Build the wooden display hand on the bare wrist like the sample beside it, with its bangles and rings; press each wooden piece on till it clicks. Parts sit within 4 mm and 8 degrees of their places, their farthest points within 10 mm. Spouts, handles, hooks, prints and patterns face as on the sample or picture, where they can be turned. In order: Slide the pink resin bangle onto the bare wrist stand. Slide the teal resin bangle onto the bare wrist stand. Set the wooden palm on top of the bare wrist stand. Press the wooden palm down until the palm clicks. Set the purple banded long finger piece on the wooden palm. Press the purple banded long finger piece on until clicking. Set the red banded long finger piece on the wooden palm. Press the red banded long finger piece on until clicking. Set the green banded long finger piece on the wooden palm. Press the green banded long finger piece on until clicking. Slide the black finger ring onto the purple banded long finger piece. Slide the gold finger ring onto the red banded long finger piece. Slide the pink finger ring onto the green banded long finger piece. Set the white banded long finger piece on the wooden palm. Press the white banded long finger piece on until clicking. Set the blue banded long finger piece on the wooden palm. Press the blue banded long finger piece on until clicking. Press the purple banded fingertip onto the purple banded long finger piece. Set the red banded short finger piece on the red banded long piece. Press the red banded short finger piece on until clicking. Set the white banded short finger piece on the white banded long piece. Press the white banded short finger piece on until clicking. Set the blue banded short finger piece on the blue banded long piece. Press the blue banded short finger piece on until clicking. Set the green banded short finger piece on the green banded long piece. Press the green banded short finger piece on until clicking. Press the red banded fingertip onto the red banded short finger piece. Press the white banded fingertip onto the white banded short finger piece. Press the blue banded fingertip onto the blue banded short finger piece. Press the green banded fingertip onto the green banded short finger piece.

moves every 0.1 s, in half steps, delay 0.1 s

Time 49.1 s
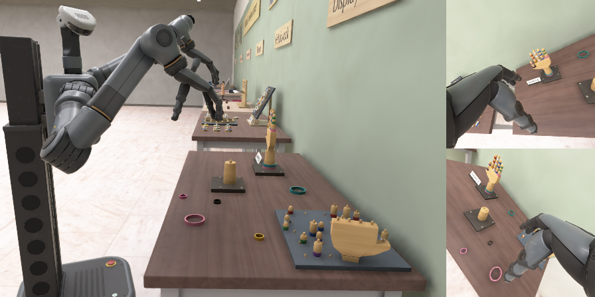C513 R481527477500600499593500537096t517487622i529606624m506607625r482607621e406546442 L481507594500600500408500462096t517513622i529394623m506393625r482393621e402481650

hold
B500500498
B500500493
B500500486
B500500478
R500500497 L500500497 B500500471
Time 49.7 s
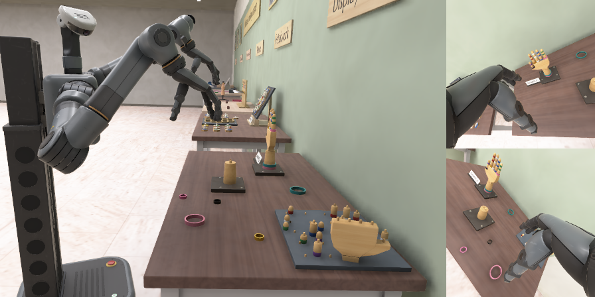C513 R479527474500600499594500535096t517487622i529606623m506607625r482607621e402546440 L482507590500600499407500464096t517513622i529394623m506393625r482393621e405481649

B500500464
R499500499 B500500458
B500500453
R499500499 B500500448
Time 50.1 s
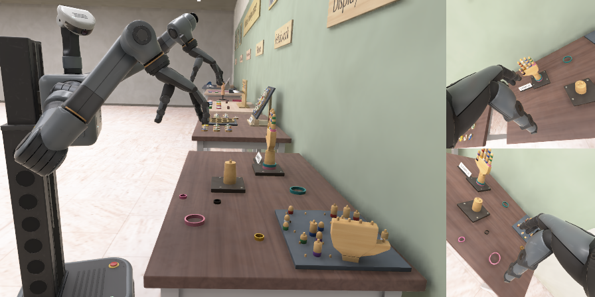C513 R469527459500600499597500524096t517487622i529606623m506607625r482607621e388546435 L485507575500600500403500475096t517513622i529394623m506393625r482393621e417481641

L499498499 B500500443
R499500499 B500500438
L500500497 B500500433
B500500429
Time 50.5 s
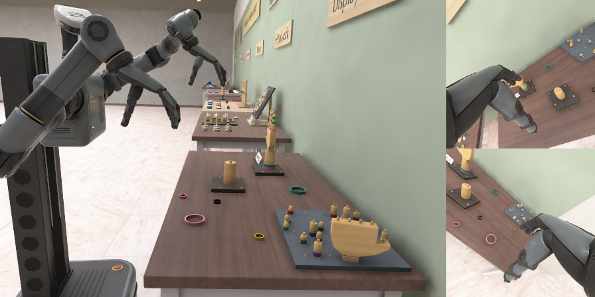C513 R450527439500600499600500506096t517487622i529606623m506607625r482607621e365546430 L487507550500600500400500493096t517513622i529394623m506393625r482393621e432481627

B500500425
R497498500 B500500422
B500500420
B500500418
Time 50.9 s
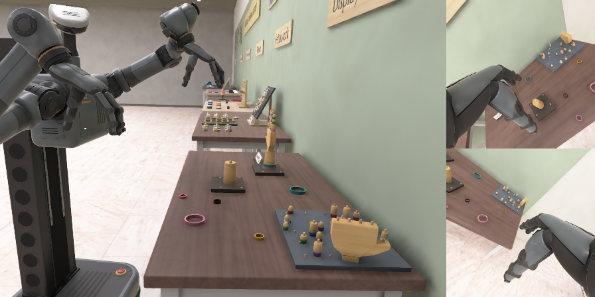C513 R421527419500600499599500483096t517487622i529606623m506607625r482607621e336546430 L482507519500600500401500516096t517513622i529394623m506393625r482393621e447481606

R500500500 B500500416
B500500415
B500500416
B500500417
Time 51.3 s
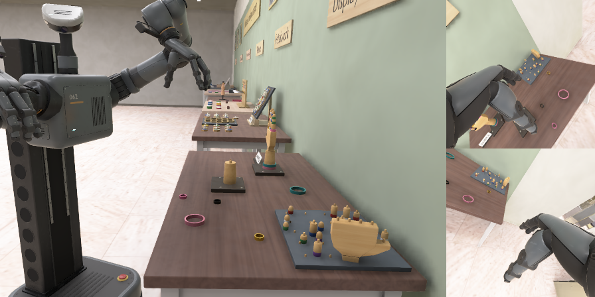C513 R385527406500600500591500458096t517487622i529606623m506607625r482607621e305546438 L469507486500600500409500541096t517513622i529394623m506393625r482393621e457481579

B500500417
B500500419
B500500421
B500500424
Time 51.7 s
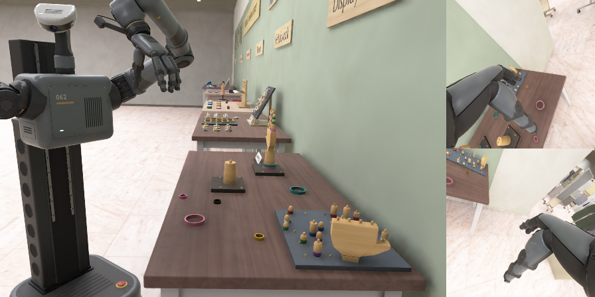C513 R348527402500600500578500437096t517487622i529606623m506607625r482607621e278546452 L449507459500600500421500562096t517513622i529394623m506393625r482393621e460481552

B500500427
B500500432
B500500437
R501500501 B500500441
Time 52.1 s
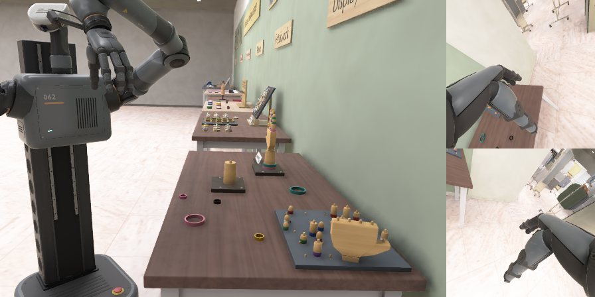C513 R315527406500600500562500422096t517487622i529606623m506607625r482607621e258546470 L426507440500600500437500577096t517513622i529394623m506393625r482393621e457481529

B500500447
B500500452
L501500501 B500500459
R503498500 B500500464
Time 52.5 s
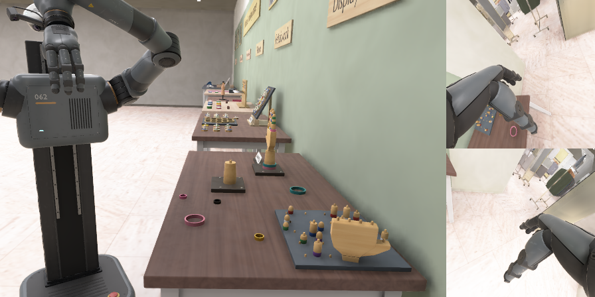C513 R292527413500600500549500413096t517487622i529606623m506607625r482607621e247546485 L407507430500600500450500587096t517513622i529394623m506393625r482393621e453481514

B500500471
B500500477
L501500501 B500500485
R503500500 L504500501 B500500491
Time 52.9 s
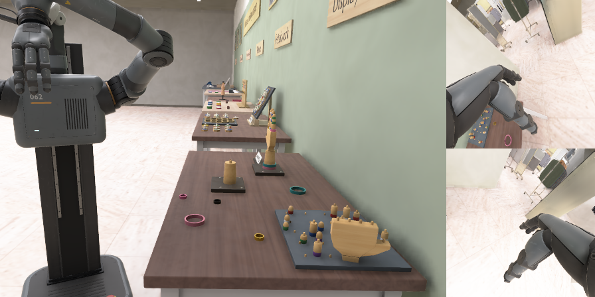C513 R281527419499600500542500409096t517487622i529606623m506607625r482607621e242546492 L397507425500600500457500590096t517513622i529394623m506393625r482393621e450481506

B502500497
B508500500
B518500501
B529500501
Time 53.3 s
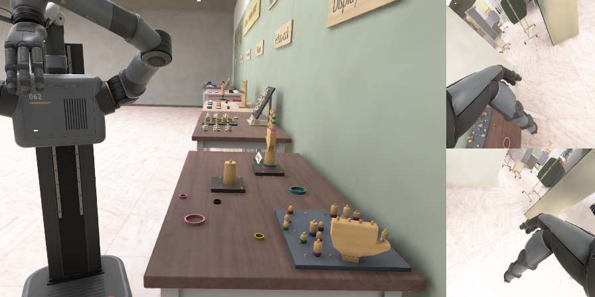C513 R280527418500600499541500409096t517487622i529606624m506607625r482607621e243546490 L396506424500600500458500591096t517513622i529394623m506393625r482393621e451481502

B539500501
B548500501
B555500501
L501500499 B560500501
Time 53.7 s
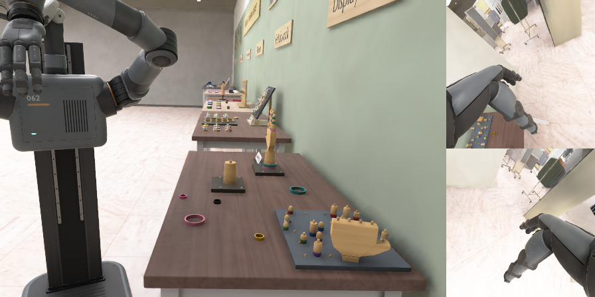C513 R288527401499600500541500409096t517487622i529606623m506607625r482607621e251546471 L404507406500600500458500591096t517513622i529394623m506393625r482393621e459481484

B563500500
B566500500
L500500500 B566500500
B564500500
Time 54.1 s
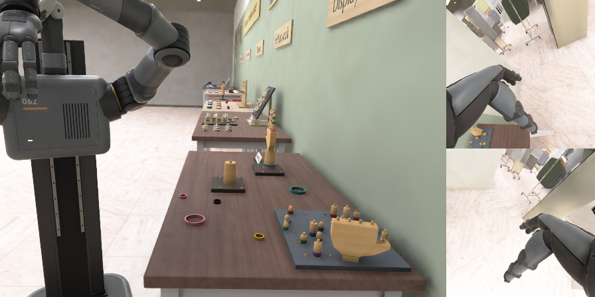C513 R300527374499600500541500409096t517487622i529606623m506607625r482607621e263546445 L416507380500600500458500591096t517513622i529394623m506393625r482393621e471481458

B560500500
B555500500
B549500501
B541500501
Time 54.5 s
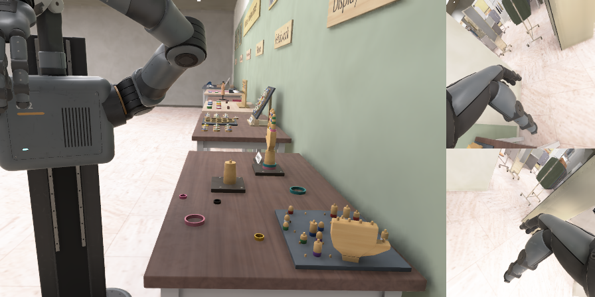C513 R311528351499600500541500409096t517487622i529606623m506607625r482607621e274546422 L427507357500600500458500591096t517513622i529394623m506393625r482393621e482481436

B531500500
B520500500
B509500500
B502500502
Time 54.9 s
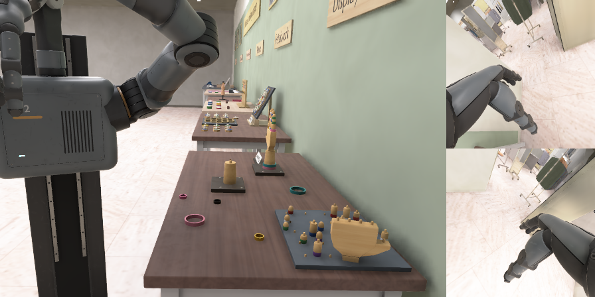C513 R316528339499600500541501409096t517487622i529606623m506607625r482607621e278546413 L433507345499600500458499591096t517513622i529394623m506393625r482393621e486481427

B500500508
B500500516
B500500525
R506500497 L504502498 B500500533
